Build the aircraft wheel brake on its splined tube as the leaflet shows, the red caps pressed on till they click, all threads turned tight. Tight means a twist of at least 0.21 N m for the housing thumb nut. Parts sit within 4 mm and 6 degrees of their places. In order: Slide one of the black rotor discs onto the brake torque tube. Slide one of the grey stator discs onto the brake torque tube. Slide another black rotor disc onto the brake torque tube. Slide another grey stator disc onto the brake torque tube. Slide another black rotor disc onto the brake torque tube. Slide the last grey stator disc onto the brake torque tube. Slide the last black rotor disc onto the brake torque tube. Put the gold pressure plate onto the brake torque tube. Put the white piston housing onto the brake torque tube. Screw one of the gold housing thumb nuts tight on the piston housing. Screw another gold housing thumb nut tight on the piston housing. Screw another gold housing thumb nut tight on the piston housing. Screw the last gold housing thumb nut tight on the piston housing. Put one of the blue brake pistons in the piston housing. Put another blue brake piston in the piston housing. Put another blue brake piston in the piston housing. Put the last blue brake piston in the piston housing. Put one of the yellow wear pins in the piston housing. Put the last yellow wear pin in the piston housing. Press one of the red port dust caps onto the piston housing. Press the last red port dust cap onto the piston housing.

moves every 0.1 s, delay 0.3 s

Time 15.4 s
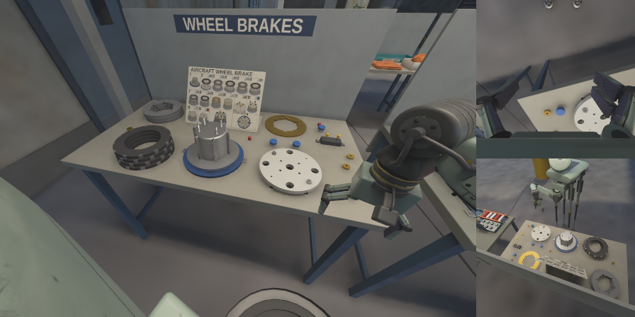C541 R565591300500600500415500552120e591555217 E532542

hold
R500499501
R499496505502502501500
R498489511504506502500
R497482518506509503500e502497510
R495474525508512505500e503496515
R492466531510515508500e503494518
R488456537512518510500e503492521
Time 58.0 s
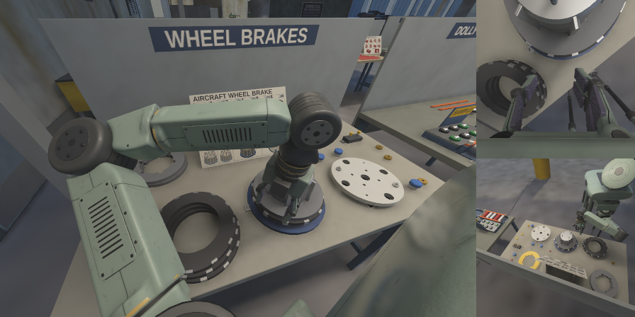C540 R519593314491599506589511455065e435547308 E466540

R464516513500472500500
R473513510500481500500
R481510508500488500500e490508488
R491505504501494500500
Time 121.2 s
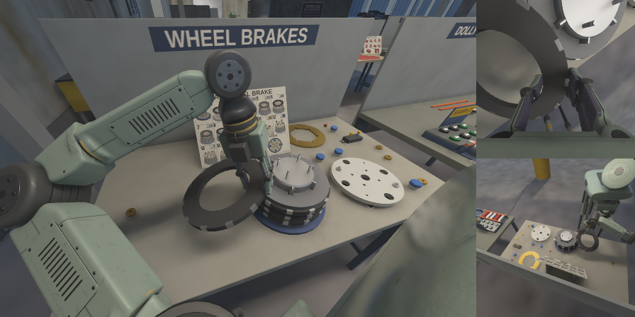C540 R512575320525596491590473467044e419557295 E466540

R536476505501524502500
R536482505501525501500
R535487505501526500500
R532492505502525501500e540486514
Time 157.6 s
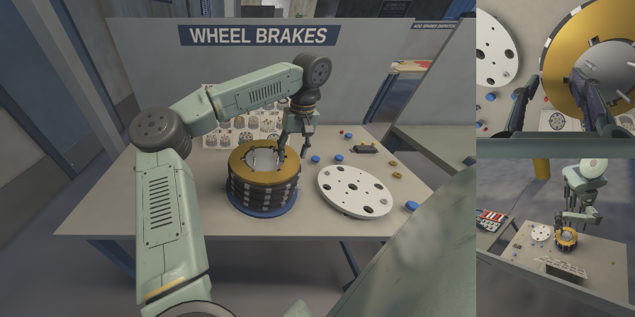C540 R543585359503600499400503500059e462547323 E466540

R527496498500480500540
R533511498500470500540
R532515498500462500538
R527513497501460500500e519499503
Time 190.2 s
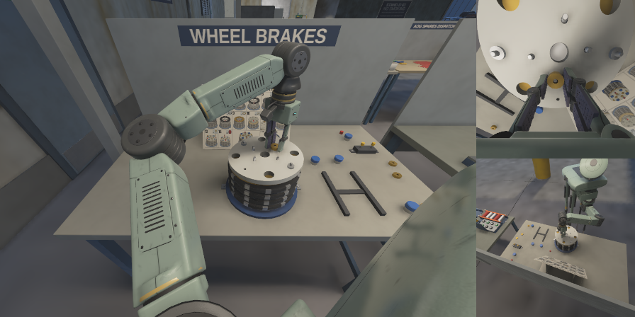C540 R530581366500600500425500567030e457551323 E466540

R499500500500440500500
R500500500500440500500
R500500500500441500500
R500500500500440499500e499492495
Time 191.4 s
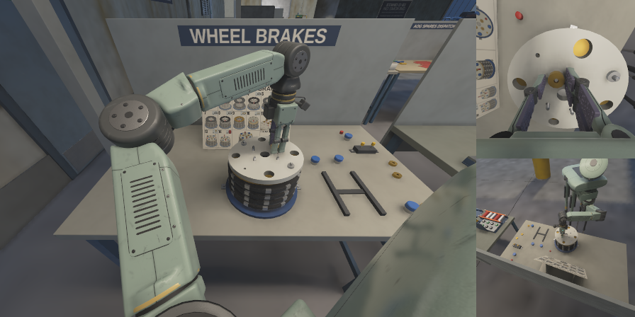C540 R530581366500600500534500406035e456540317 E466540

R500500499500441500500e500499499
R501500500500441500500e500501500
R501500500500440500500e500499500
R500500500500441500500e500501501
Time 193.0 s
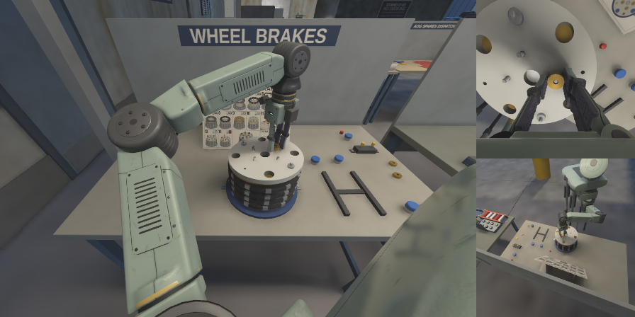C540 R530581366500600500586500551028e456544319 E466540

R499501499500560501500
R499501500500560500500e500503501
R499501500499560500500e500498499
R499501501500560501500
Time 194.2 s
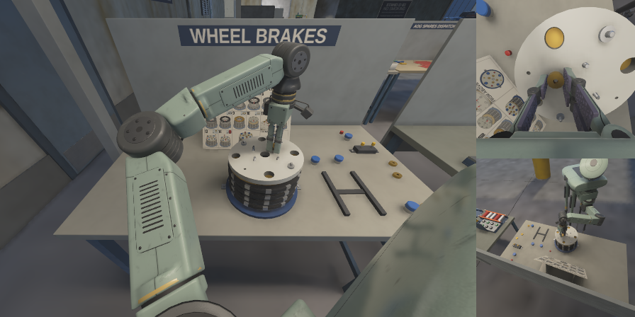C540 R530581366500600500444500417027e457549322 E466540

R500501500500560500500e500498499
R501501500500560500500
R500502500501559500500
R500502500501556500500
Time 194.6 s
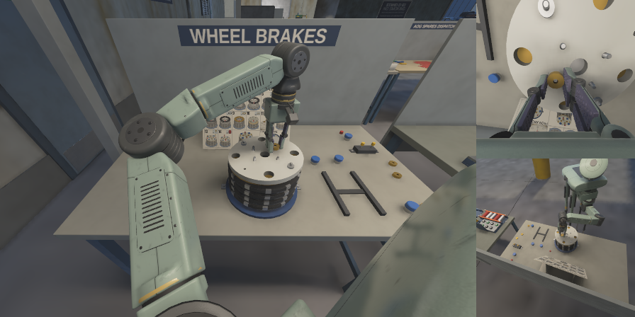C540 R531581366500600500400500493027e457550322 E466540

R500502500500535501500
R500502500500512501500
R500502500500502501500
hold
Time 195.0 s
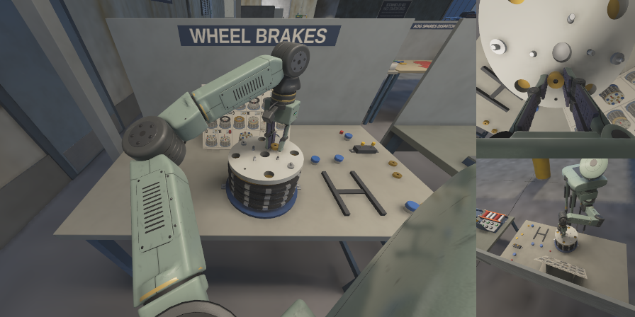C540 R531581366501600500427500568027e457552323 E466540

R500500500500500500500
hold
hold
hold
R500501500500475501510e498480492
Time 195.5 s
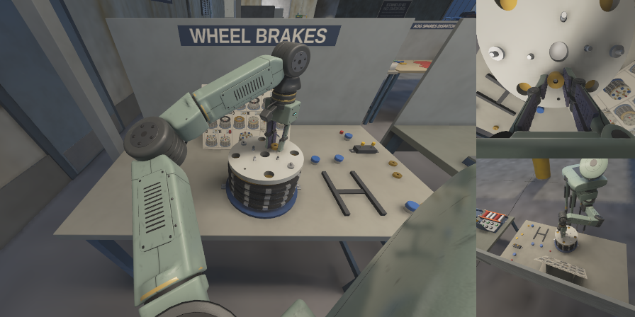C540 R531581366501600500431500572027e457553324 E466540

R499502501500450501508
R499502501500440500500
R500502501500440499500
R500502501500440500500e500491495
R499502501500440500500
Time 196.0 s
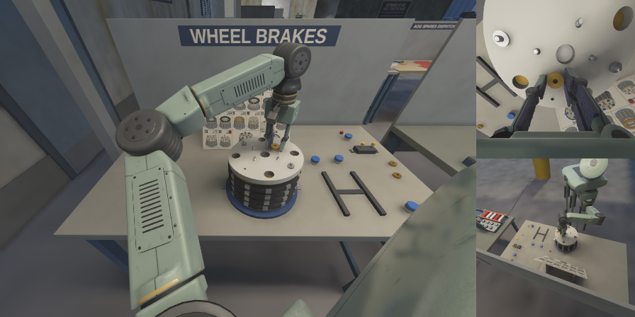C540 R531582366500600500409500542035e457547321 E466540

R499502502500440500500
R499502501500440500500e500490495
R499502500500439500500e499502501
R500502500500440500500
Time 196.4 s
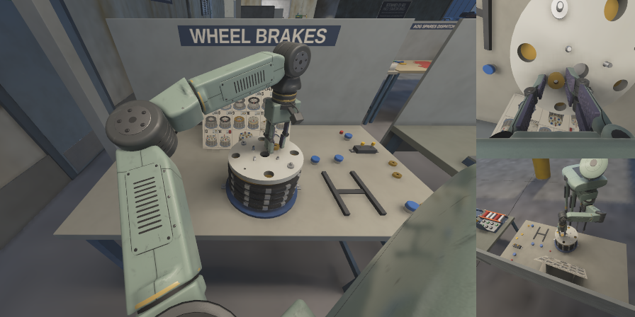C540 R531581366500600500410500456035e456542319 E466540

R501502500500441500500e500502501
R502502500500440500500
R501503500500440500500e500501500
R501503500501439500500e499500500
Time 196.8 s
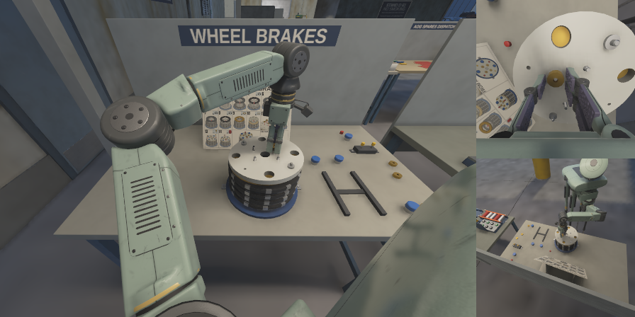C540 R530581366500600500479500402036e457540317 E466540

R501503501501441500500e499502501
R500503501500441500500e500499500
R500502500500440500500e500502501
R501502501500439501500e501499500
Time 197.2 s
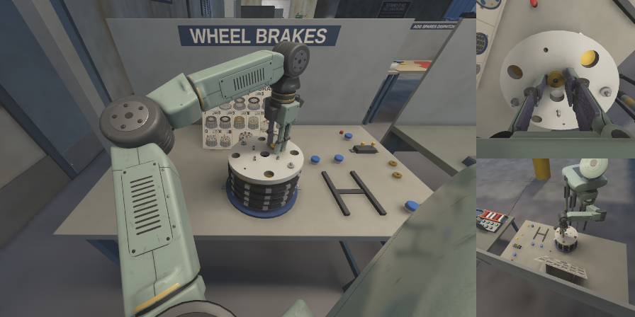C540 R530581366500600500564500423035e456540317 E466540

R501502501500439501500e501501501
R500502501501440501500e501499500
R500503501501439501500e500502501
R500502501500441500500e500499500
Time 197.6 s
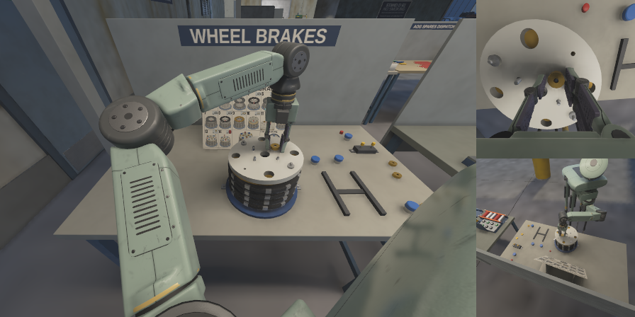C540 R530581365501600499600499502035e456540318 E466540

R500502501500441500500e500501501
R499502501500448501489e501502501
R500502500500490501500
R501502500500534501500
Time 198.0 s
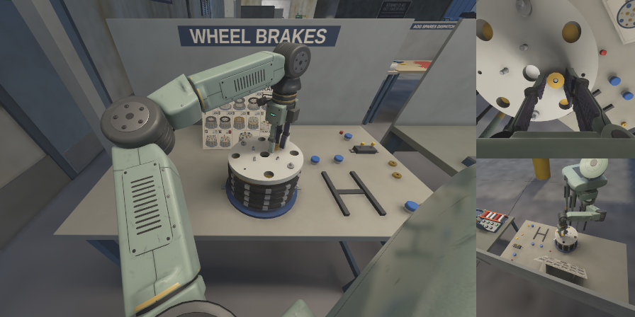C540 R531581366501600500562500579035e456540318 E466540

R500502500500556500500
R500502500500562500500
R500502500500562501495
R500503500500562501500e501518508
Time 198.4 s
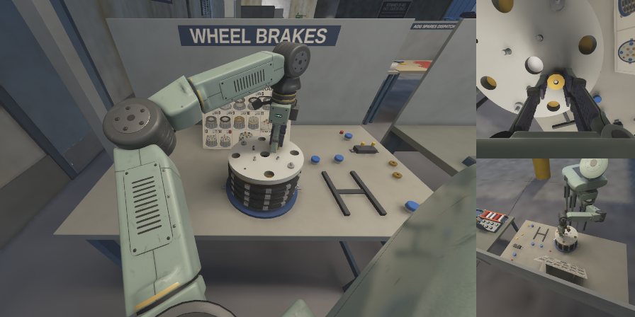C540 R530581366500600500545500589028e456542319 E466540

R500503500500561501500e501508504
R499503500500561501500e500502501
R499503500500561501500
R499503500500561501500e499499499
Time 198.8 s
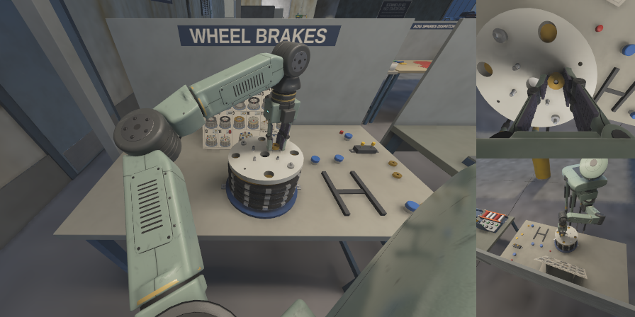C540 R530581366500600500598499520027e456549322 E466540

R499503500500561501500
R499503500500562501500e499499499
R499503500500561501500e500499499
R499503500500561501500
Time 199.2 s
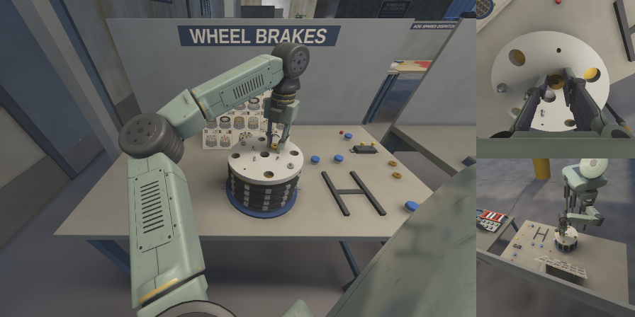C540 R530581366500600500577500436027e457549322 E466540

R499503501500561501500e501499500
R499503501500562501500
R499503501501562501500e500499500
R499503501501561501500e499497498
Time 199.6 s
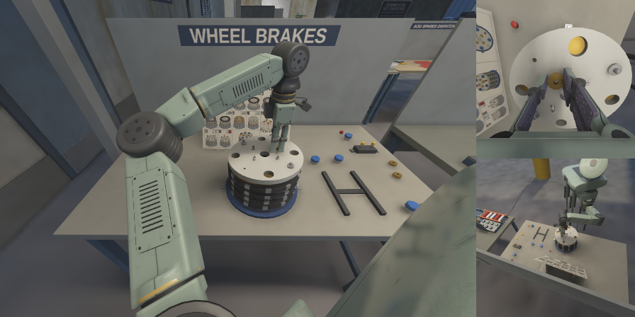C540 R531581366501600500498500400027e457550322 E466540

R499503501501561501500
R499502501501561501500e499499499
R499503502500560501500e500498499
R499503502500561501500
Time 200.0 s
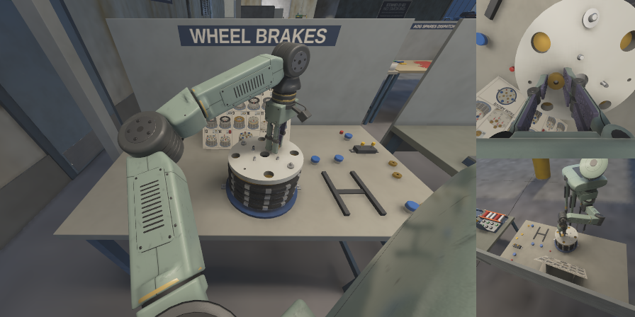C540 R531581366501600500420500440027e457549322 E466540

R499503502501560501500e500502501
R500503501501556500500e499498499
R500503502501535500500
R500503502500514501500
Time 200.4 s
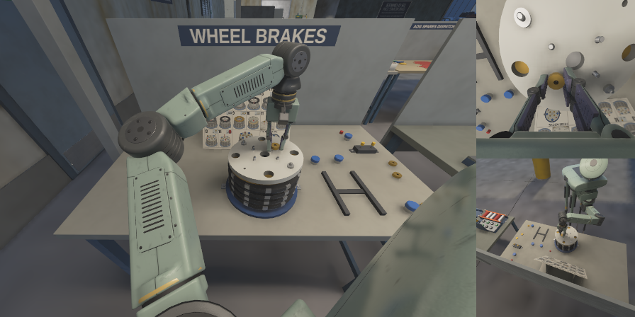C540 R531581366500600499403500525027e457550323 E466540

hold
hold
R500501501500500500500
hold
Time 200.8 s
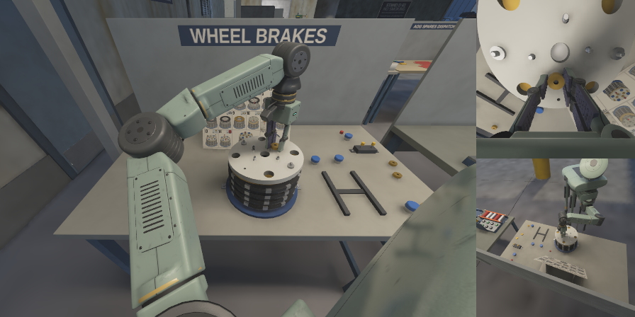C540 R531581366500600500430501571027e457550322 E466540

hold
hold
R500500500500500500500
hold
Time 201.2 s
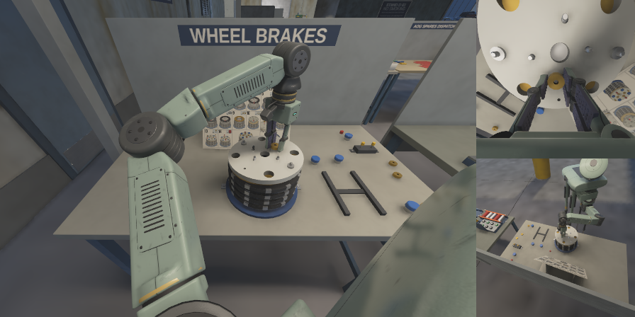C540 R531581366500600499430501571027e457550322 E466540

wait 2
R500501501501496500510
R500502501501476500508
R500504502501453500500
R500504502500442500500
R500504502500440501500
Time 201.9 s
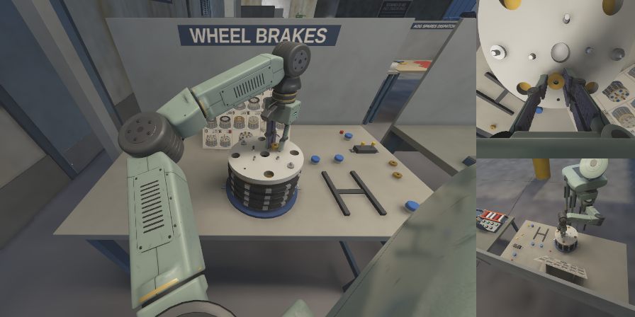C540 R531581366500600500425500566027e457549322 E466540

R500504502500439501500
R499504502501439500500
R498504503501440500500e498493495
R498503502500440500500e500496498
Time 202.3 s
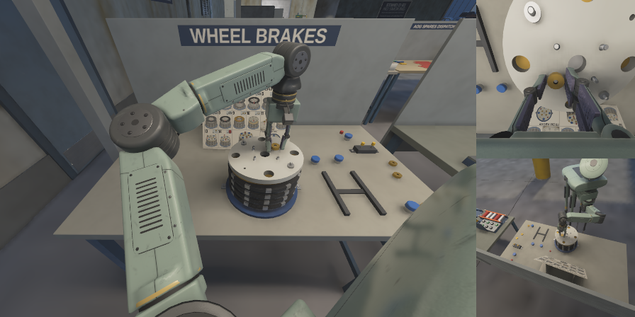C540 R531581366500600500401500488035e457545320 E466540

R501503500500440500500e500498499
R502504499501441500500e499500500
R502504500501440499500e498501500
R502505501501439499500e499501500
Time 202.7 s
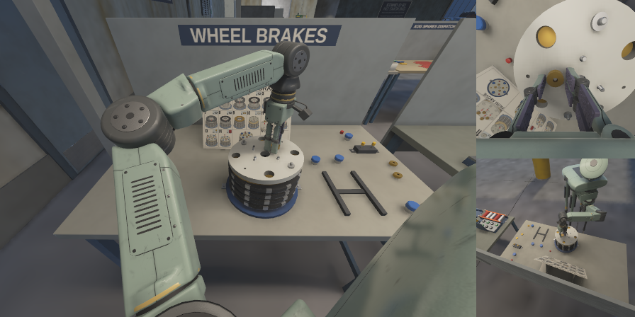C540 R530581366500600500448500415036e457540318 E466540

R502505501500438500500e499501500
R502505501501440500500e499502501
R502505501501439501500e500501500
R501505501500440501500e500501500
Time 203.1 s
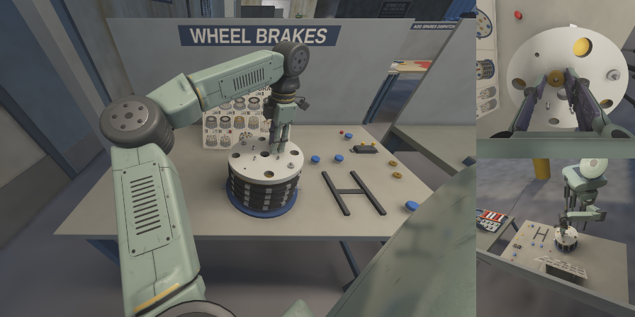C540 R530581366500600500533500406036e456540318 E466540

R500505502500440500500e500501501
R500504503500439500500e500501501
R500504502501439501500e501501501
R501504502501439501500e501501501
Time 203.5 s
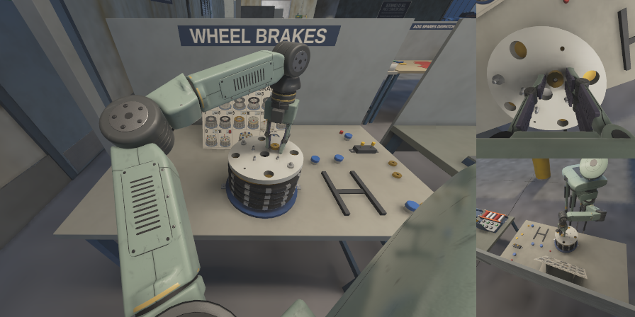C540 R530581365500600499595499468035e456540318 E466540

R500504502501439501500e500500500
R499504502500440501500e500500500
R499503501500440501500e500497498
R499503501500448501488e500502501
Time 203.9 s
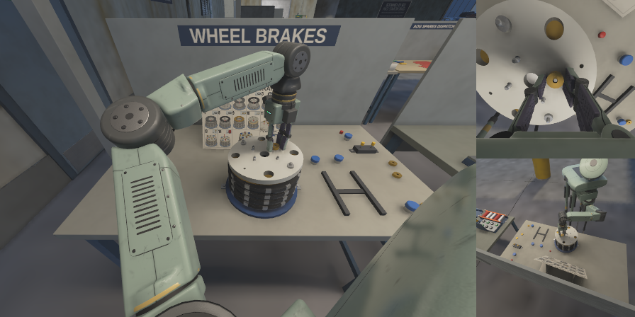C540 R531581366501600500584499554034e456540318 E466540

R500504501500490501500
R500500500500535500500
R500499499500556500500e500517508
R499500501500559500500
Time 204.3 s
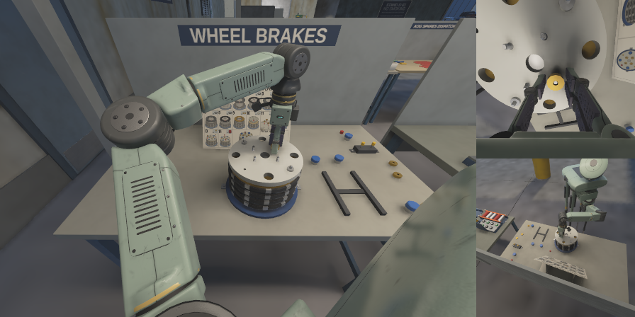C540 R530582366500600500523500597033e456540317 E466540

R499500501500559500500
R499500501500559500495
R499500501500560500500e500503501
R499500501501559500500
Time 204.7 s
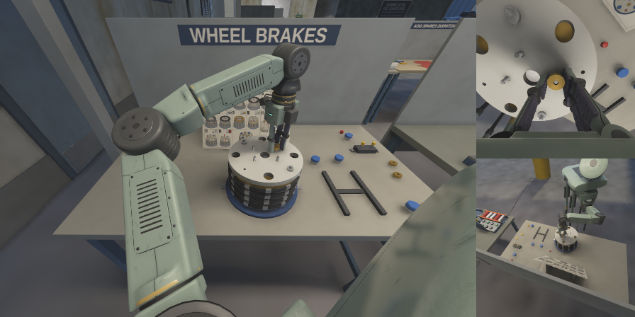C540 R530582365500600500586500550027e456547321 E466540

R499500501501559500500e499500500
R499500501500559500500e500497499
R499500501500559500500
R499500501500559500500e500497499
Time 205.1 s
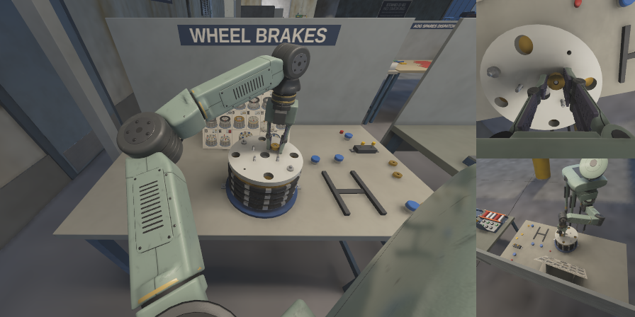C540 R530582366500600500593500464027e456550322 E466540

R499500501500560500500
R499500501500559500500e500502501
R500500501500559501500e501497499
R500500501500559501500
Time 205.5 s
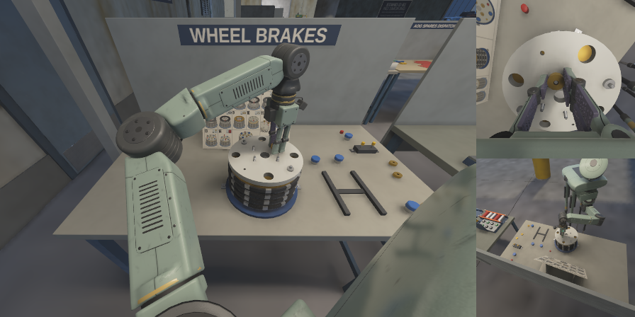C540 R530582366500600500530500404027e456549322 E466540

R500501501500561500500e500498499
R499501501500561500500
R499501501500560500500e500502501
R500501501500558500500e499496498
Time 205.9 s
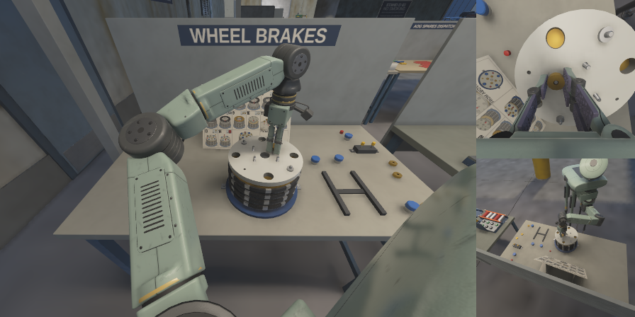C540 R531582366500600500444500417027e457550322 E466540

R500501501500559500500
R500501501500560500500e500498499
R499501501501560500500e498497498
R499501501501556500500
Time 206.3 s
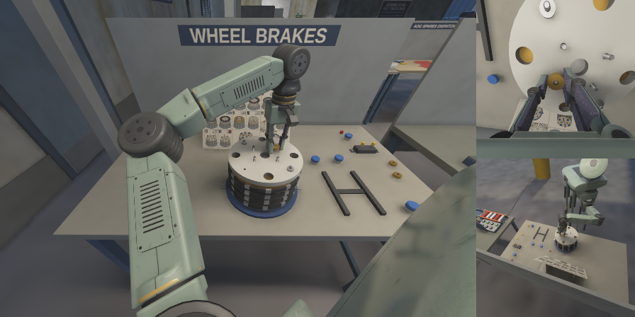C540 R531582366500600500400500492027e457549322 E466540

R499501501500535500500
hold
hold
hold
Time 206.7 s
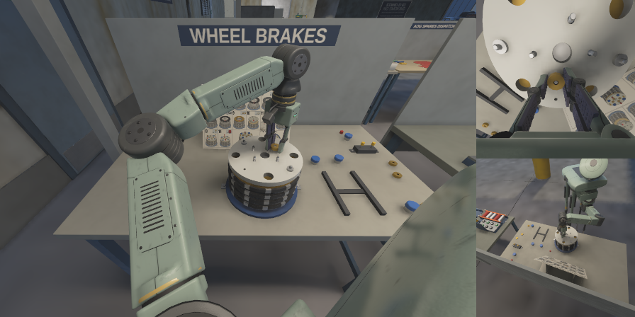C540 R531582366500600500427500569027e457550322 E466540

R500500500500500500500
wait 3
R499501501500476500510
R499501502500453500508
R499501502500445500500
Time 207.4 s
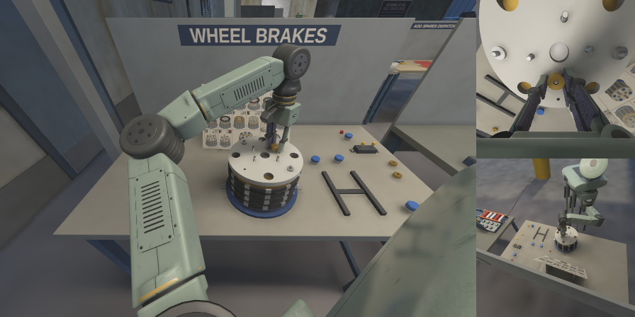C540 R531582366500600500431500572027e457551323 E466540

R500500501500444500500
R500500500500445500500
R500500500500444500500
R499500500500444500500
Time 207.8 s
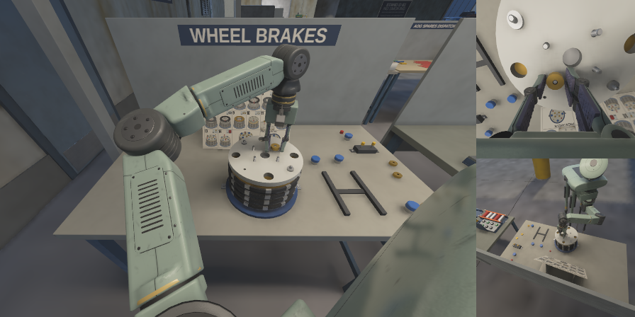C540 R531583366500600500401500515035e457547321 E466540

R499500500500444500500e499491495
R500500500500444500500e499496497
R500500500500445500500e499497498
R499500500500445500500e499501500
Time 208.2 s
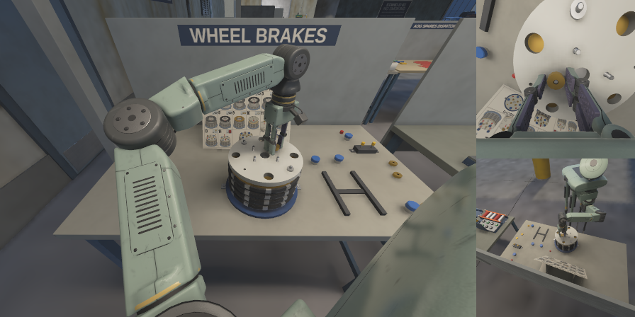C540 R530583366500600500423500436035e457542318 E466540

R499500499500444500500e499501500
R500500499500444500500e499503501
R500500500501444500500
R500500500501444500500e499501500
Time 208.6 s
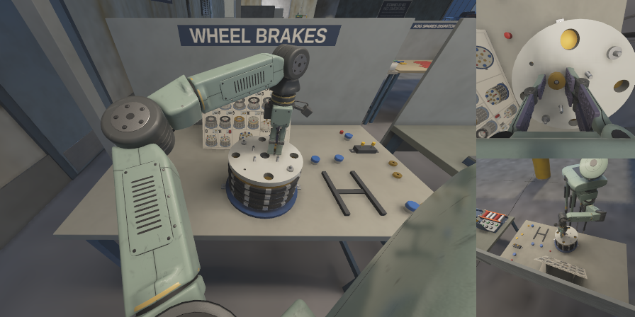C540 R530583366500600500495500400035e456540318 E466540

R500500499500445500500
R501500499500444500500e501501501
R500500500500444500500e500501501
R501500500500445499500e499503501
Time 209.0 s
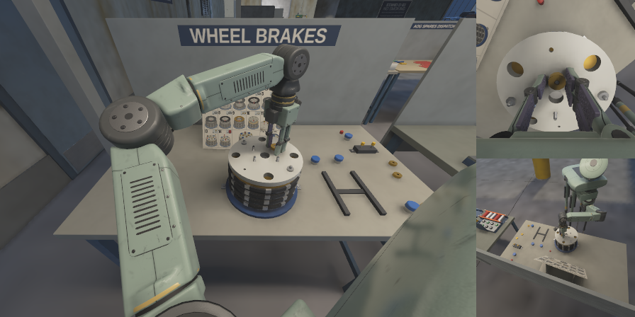C540 R530583366500600500571500429035e456540318 E466540

R500500500500444500500e500501500
R500500500500444500500e501498499
R501500500500445500500e500500500
R500500500500444500500e500500500
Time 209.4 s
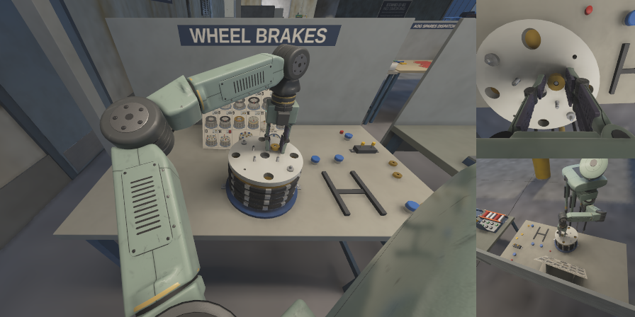C540 R530583366500600500600500506035e456541318 E466540

R500500500500452500487e500504502
R500500500500490500500
R500500500500533500500
R500500500500552500500
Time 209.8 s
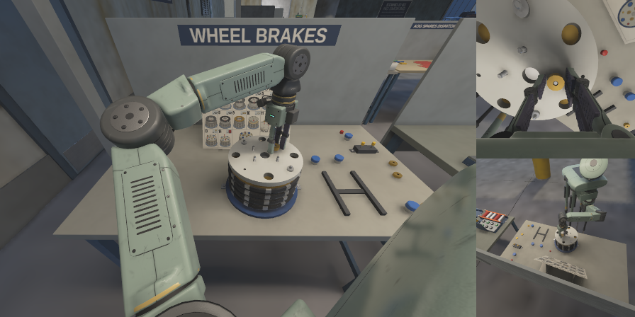C540 R530583366500600500563500577035e456540318 E466540

R499500501500555500500e500517508
R499500501500557500493
R499499501500556500500
R500499501500555500500e500501500
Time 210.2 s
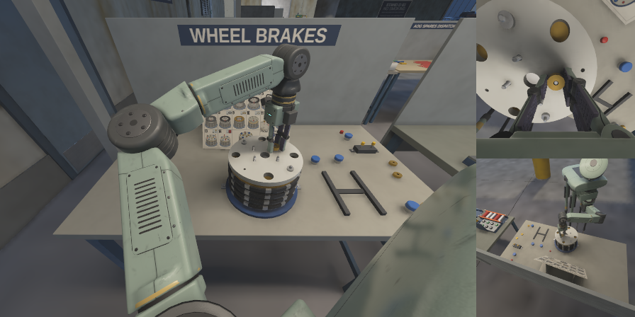C540 R530583365500600500591500542027e456545320 E466540

R499499501500556500500
R499499501500555500500e500502501
R499499501500556500500e499496498
R499499501500555500500
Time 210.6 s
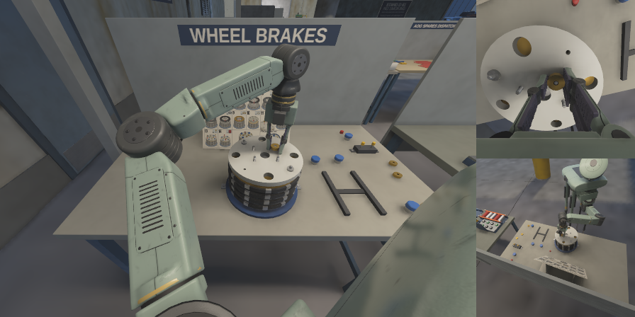C540 R530583366500600500592500460027e456549322 E466540

R499499501500555500500e501502501
R499498501500555500500e500497499
R499498501500556500500
R499498501500555500500e500498499
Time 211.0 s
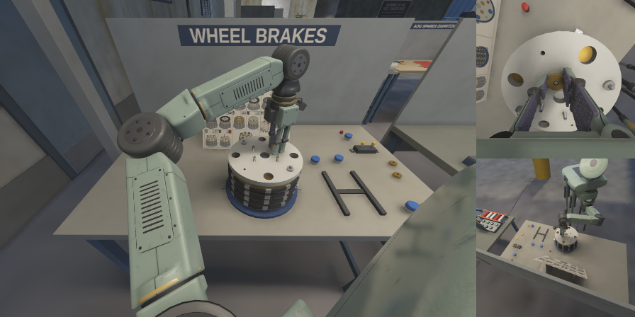C540 R530583366500600500532500405027e456550322 E466540

R499498501500555500500e500496498
R499498501501555500500
R499498501501556500500e500497499
R499498501500556500500
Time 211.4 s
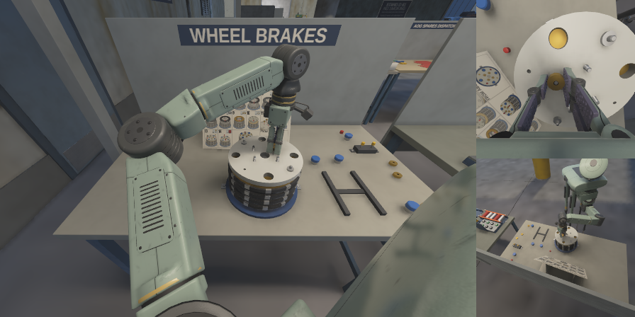C540 R531583366500600500451500413027e457550322 E466540

R499498501500556500500e502502502
R499497501500555500500e501495499
R500497501501555500500
R500497501501555500500
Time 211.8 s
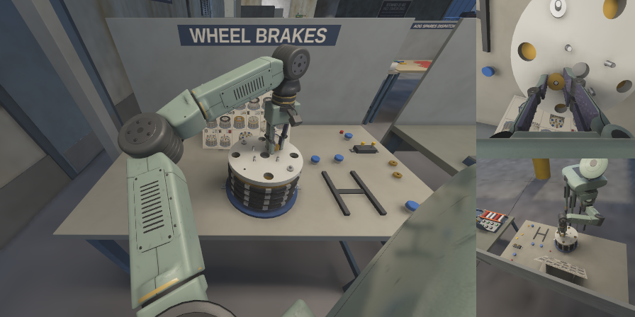C540 R531583366500600500402500478027e457550322 E466540

R500497501501552500500
R499497501501532500500
R500497502500511500500
hold
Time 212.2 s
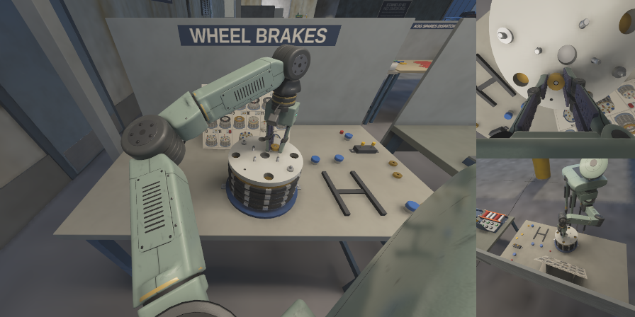C540 R531583365500600500418500557027e457552323 E466540

R500497502501500500500
hold
R500500500500500500500
hold
